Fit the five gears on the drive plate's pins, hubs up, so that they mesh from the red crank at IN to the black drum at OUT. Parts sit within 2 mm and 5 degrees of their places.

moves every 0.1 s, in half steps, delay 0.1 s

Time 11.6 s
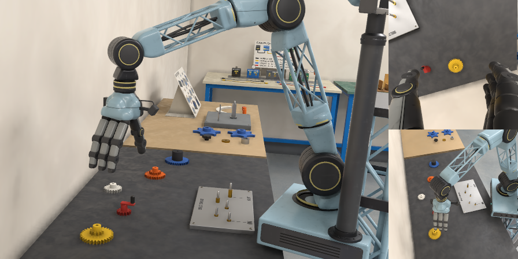C514 R459595567500600499455499411152t500408676i530590678m500590678r470590678e562494608

hold
R500496500
R500490500e500490500
R500480500e500480500
R501472502e500470500
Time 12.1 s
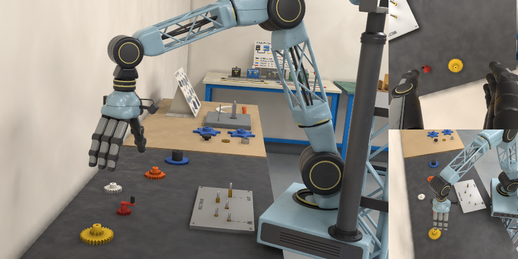C514 R459593567500600499455499411152t500408676i530590678m500590678r470590678e562493608

R501464502e500464500
R500456500e500460500
R500448500e503458501
R500450500e502458499
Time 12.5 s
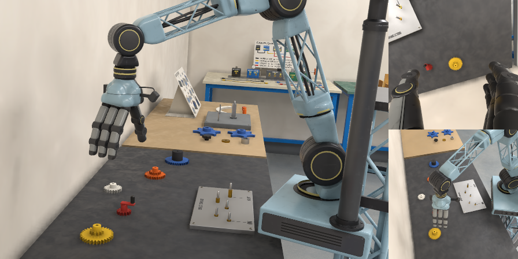C514 R459585567500600499455499411152t500408676i530590678m500590678r470590678e562486608

R500456500e502458499
R500460500e500458500
R501460502e500458500
R501458502e500458500
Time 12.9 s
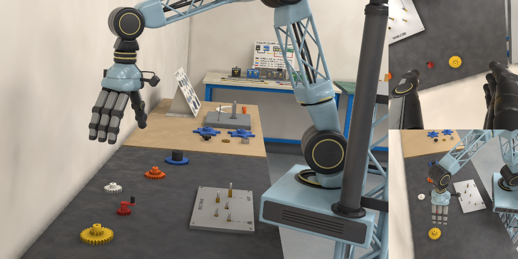C514 R459575567500600499455499411152t500408676i530590678m500590678r470590678e563476608

R500460500e500458500
R500458500e500458500
R500456500e500458500
R500458500e500458500
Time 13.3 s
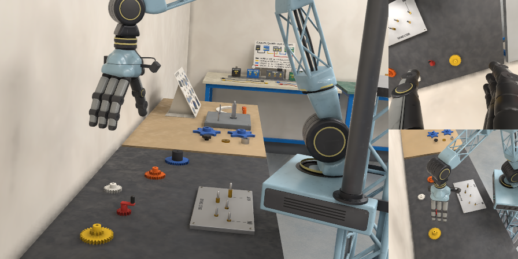C514 R459565567500600499455499411152t500408676i530590678m500590678r470590678e563467607

R500458500e500458500
R500458500e500458500
R502460499e500458500
R502460499e500458500
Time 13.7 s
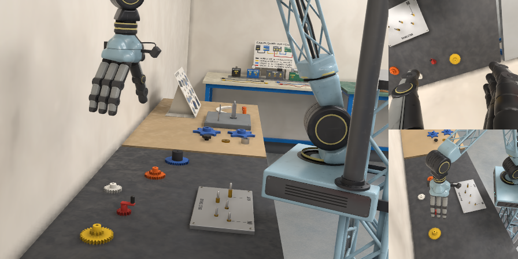C514 R459556567500600499455499411152t500408676i530590678m500590678r470590678e563458607

R501458502e500458500
R501456502e500458500
R500458500e500458500
R500460500e498458501
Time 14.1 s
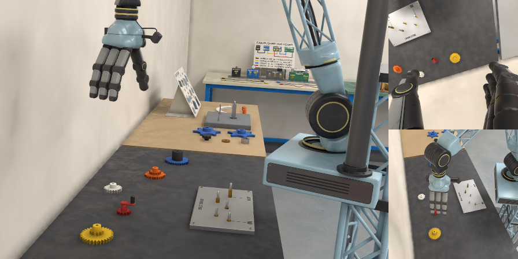C514 R459547567500600499455499411152t500408676i530590678m500590678r470590678e563449607

R500458500e498458501
R500456500e500458500
R500458500e500458500
R500464500e498458501
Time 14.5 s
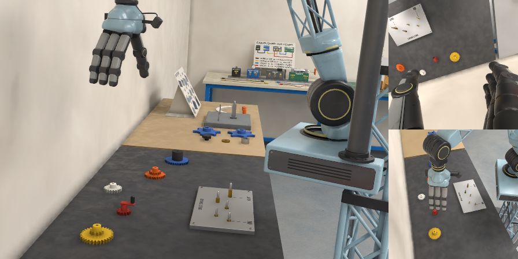C514 R459538567500600499455499411152t500408676i530590678m500590678r470590678e563439608

R501472502e496460501
R501480502e498474501
Re500490500
hold
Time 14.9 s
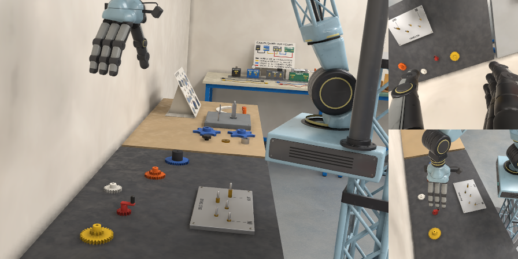C514 R459533567500600499455499411152t500408676i530590678m500590678r470590678e562431608

R500498500
hold
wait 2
B494500500
B481500500
